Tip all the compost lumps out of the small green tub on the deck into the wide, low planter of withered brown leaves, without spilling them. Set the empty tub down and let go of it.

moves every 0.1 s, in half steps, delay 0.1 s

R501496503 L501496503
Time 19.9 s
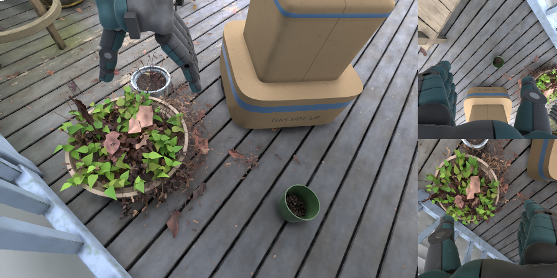C558 R471574341499600501599500512156t500404681i543593684m514593684r486593684l457593684e446478414 L609533275500600500401500487156t500597680i543407683m514407683r486407683l457407683e633495349

R507492499
R518488492
R531484487
R540480482501500503500
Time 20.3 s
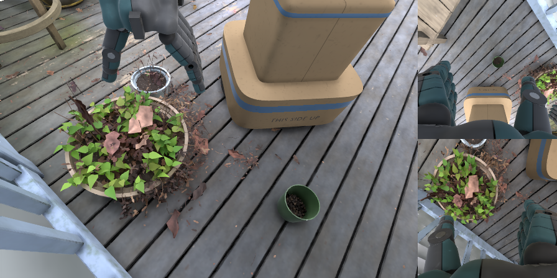C558 R474573340500600501599500512156t500404681i543593684m514593684r486593684l457593684e447479414 L609533275500600500401500487156t500597680i543407683m514407683r486407683l457407683e633495349

R546476478
R551474475499498502500
R554476474
R555476475
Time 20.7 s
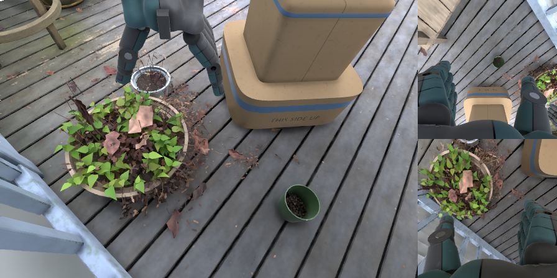C558 R484569335498600501599502513156t500404681i543593684m514593684r486593684l457593684e451489410 L609533275500600500401500487156t500597680i543407683m514407683r486407683l457407683e633495349

R553474476
R554474474
R548478477499502497500
R543480479
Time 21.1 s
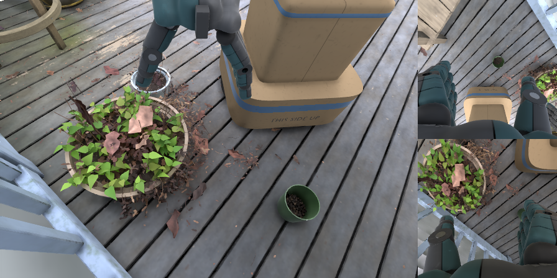C558 R496565329498600501599501513156t500404681i543593684m514593684r486593684l457593684e459502403 L609533275500600500401500487156t500597680i543407683m514407683r486407683l457407683e633495349

R535482484
R525486491
R515490495
hold
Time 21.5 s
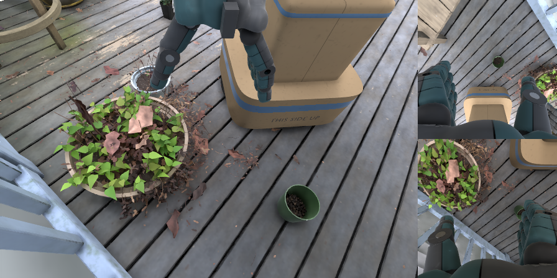C558 R503562326499600501599501512156t500404681i543593684m514593684r486593684l457593684e465509398 L609533275500600500401500487156t500597680i543407683m514407683r486407683l457407683e633495349

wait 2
R501496503
R501498503 L501498503
R501506503e506514496 L501508503e500504494
R499520502e502522494 L501528503502500501500e500520494
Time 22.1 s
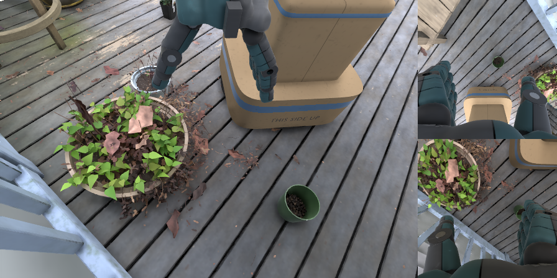C558 R503562326499600501599501512156t500404681i543593684m514593684r486593684l457593684e466510397 L609533275500600500401500487156t500597680i543407683m514407683r486407683l457407683e633495349

R499532502502500501500e497530492 L501554503504500502500e501538492
R501542503e497538492 L500574504506500500500e501550492
R501550503e498544495 L501592509508500501500e500558494
R498548504e497540497 L501586509506500500500e500558496
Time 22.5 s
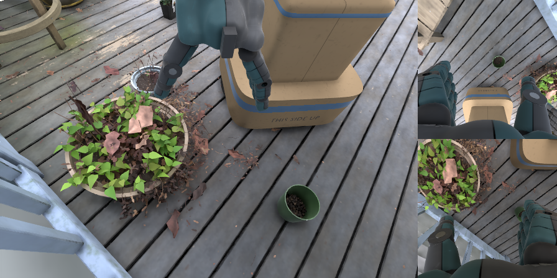C558 R503570326499600502599501512156t500404681i543593684m514593684r486593684l457593684e465516397 L609545275500600503401500487156t500597680i543407683m514407683r486407683l457407683e633504348

R499540502500500500500e494534493 L501574509506500502500e500552494
R501536503e493530491 L498566510506500502500e501550492
R501536503e491530490 L500570511506500500500e501552492
R499536502e489528489 L500570511506500500500e499552491
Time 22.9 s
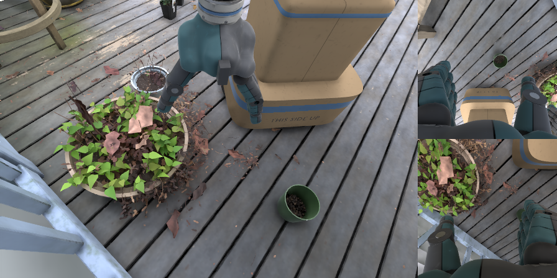C558 R503580326499600502599501512156t500404681i543593684m514593684r486593684l457593684e463523396 L608563277498600509401500487156t500597680i543407683m514407683r486407683l457407683e633517348

R500534500e490526487 L500568511506500500500e501552492
R502534501e490526487 L500570511506500500500e501552492
R499536502e489526489 L500572511506500500500e501554492
R499536502e487524488 L499572513506500502500e500554494
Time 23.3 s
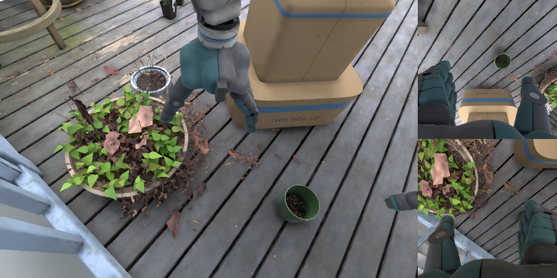C558 R503589326499600502599501512156t500404681i543593684m514593684r486593684l457593684e459527394 L608580279498599514401500487156t500597680i543407683m514407683r486407683l457407683e633530347

R500534500e490522487 L499572513507500503500e502552494
R501528498498500499500e487514484 L501564513506500500500e501552492
R501518498e480496479 L500544511504500500500e499548491
Re488494487 L500516506
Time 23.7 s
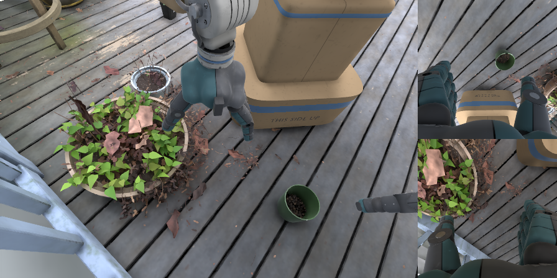C558 R503598326499600502599501512156t500404681i543593684m514593684r486593684l457593684e455529392 L608596281497598519401500487156t500597680i543407683m514407683r486407683l457407683e633544347

hold
hold
R498498504500500500500
hold
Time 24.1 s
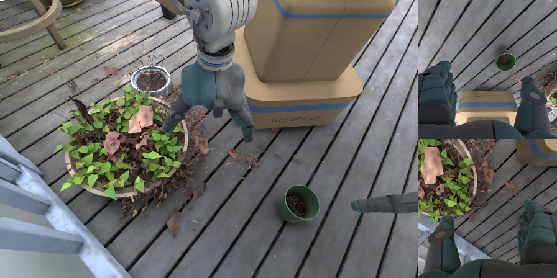C558 R503598326500600501599500512156t500404681i543593684m514593684r486593684l457593684e453526390 L608598282497598520401500487156t500597680i543407683m514407683r486407683l457407683e633547347

hold
R505500498499506497500
R515504495500514494500
R522506494502520490500
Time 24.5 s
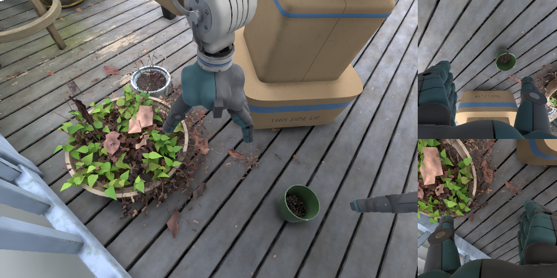C558 R504599325500600501599500511156t500404681i543593684m514593684r486593684l457593684e453527390 L608599282497598520401500487156t500597680i543407683m514407683r486407683l457407683e633547347

R530508491503526486500
R535508488504530484500
R535510488504532484500
R538510487504534484500
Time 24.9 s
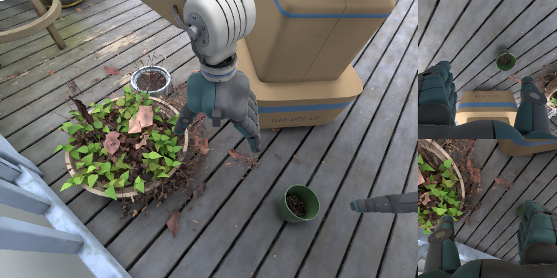C558 R510601323510599502599490491156t500404681i543593684m514593684r486593684l457593684e457534390 L608599282497598520401500487156t500597680i543407683m514407683r486407683l457407683e633547347

R539512488505534483500
R539512488505534483500
R538512487504534484500
R539512488507534483500
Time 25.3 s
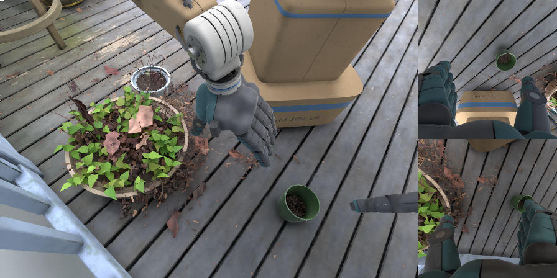C558 R519605320523597502591479465156t500404681i543593684m514593684r486593684l457593684e461541390 L608599282497598520401500487156t500597680i543407683m514407683r486407683l457407683e633547347

R539512488507534483500
R539512488507532483500
R540514486507532483500
R540514486507532483500
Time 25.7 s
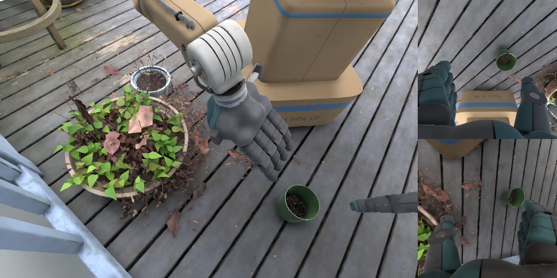C558 R528608317535594500576471441156t500404681i543593684m514593684r486593684l457593684e467549391 L608599282497598520401500487156t500597680i543407683m514407683r486407683l457407683e633547347

R539514488507534483500
R539514488507534483500
R539516488507532483500
R539516488507532483500
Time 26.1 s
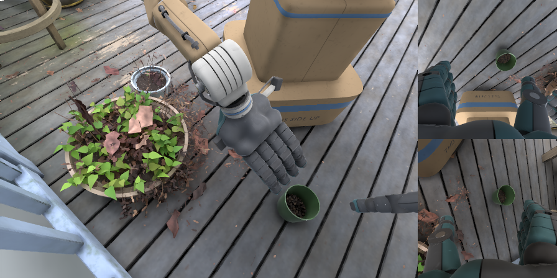C558 R537612314546589494554467422156t500404681i543593684m514593684r486593684l457593684e474556393 L608599282497598520401500487156t500597680i543407683m514407683r486407683l457407683e633547347

R539516488509534482500
R539518488509532482500
R539518488509532484500
R539518490509534484500
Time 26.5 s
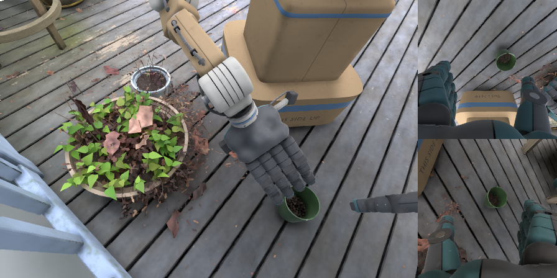C558 R546617311555583488528468410156t500404681i543593684m514593684r486593684l457593684e481562397 L608599282497598520401500487156t500597680i543407683m514407683r486407683l457407683e633547347

R537518489509534484500
R537518489509532484500
R535518488509532484500
R534520490509534482500
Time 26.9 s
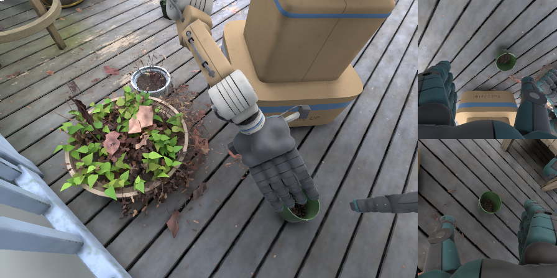C558 R555622308560577479501473404156t500404681i543593684m514593684r486593684l457593684e490568401 L608599282497598520401500487156t500597680i543407683m514407683r486407683l457407683e633547347

R532522491509534482500
R530522491509532484500
R530522491510532485500
R525524491510532485500
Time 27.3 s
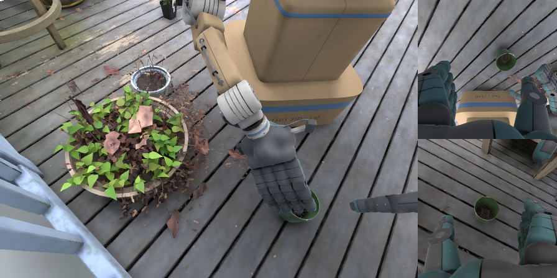C558 R562627305564571469473482405156t500404681i543593684m514593684r486593684l457593684e500572406 L608599282497598520401500487156t500597680i543407683m514407683r486407683l457407683e633547347

R525526491508534486500
R520524493507532488500
R517520496507526488500
R512516496506520490500
